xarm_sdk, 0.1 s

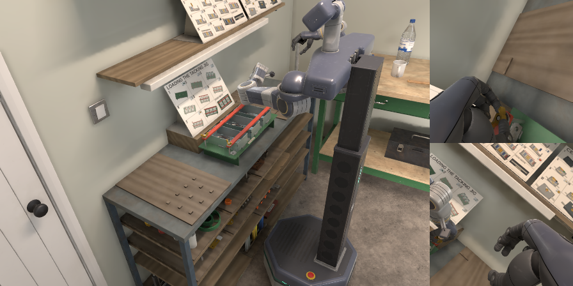R 330 -429 398, 47 13 -87, 85 23 48, 30, tips 15 24 125, 24 69 125, 6 69 125, -10 40 66, -21 40 59. L 540 -238 136, 4 14 -99, -87 49 3, 5, tips 19 -32 107, 18 -58 108, 6 -45 63, -10 -43 55, -22 -42 51. Base. Camera -339 1265 1038, 50 -65 -57, -82 -57 -7
right.set_servo_cartesian([329.8, -429.5, 398.5, 151.0, 0.0, 104.9])
right.set_gripper_position(266)
right.move_thumb(15.4, 24.1, 124.7)
right.move_index(24.0, 69.0, 125.5)
right.move_middle(6.3, 69.3, 124.8)
right.move_ring(-9.7, 40.4, 65.8)
right.move_little(-21.1, 39.5, 59.4)
left.set_servo_cartesian([539.6, -238.5, 136.3, 178.2, 8.0, -119.5])
left.set_gripper_position(42)
left.move_thumb(18.6, -31.9, 107.2)
left.move_index(18.3, -58.3, 108.1)
left.move_middle(6.5, -45.1, 62.6)
left.move_ring(-10.2, -43.4, 55.3)
left.move_little(-21.9, -42.0, 50.7)
base.move(0.0, 0.0, 0.0)

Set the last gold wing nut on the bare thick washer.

right.set_servo_cartesian([330.5, -429.6, 398.3, 151.0, -0.1, 104.9])
right.set_gripper_position(267)
right.move_thumb(15.4, 23.5, 124.5)
right.move_index(23.9, 69.1, 125.5)
right.move_middle(6.3, 69.2, 124.8)
right.move_ring(-9.7, 40.4, 65.4)
right.move_little(-20.8, 39.6, 59.5)
left.set_servo_cartesian([541.0, -237.7, 134.4, 178.1, 8.1, -119.4])
left.set_gripper_position(71)
left.move_thumb(18.6, -28.9, 108.2)
left.move_index(18.2, -61.3, 108.1)
left.move_middle(6.5, -45.0, 62.7)
left.move_ring(-10.4, -43.7, 54.9)
left.move_little(-21.5, -41.9, 50.7)
base.move(0.0, -0.1, 0.0)
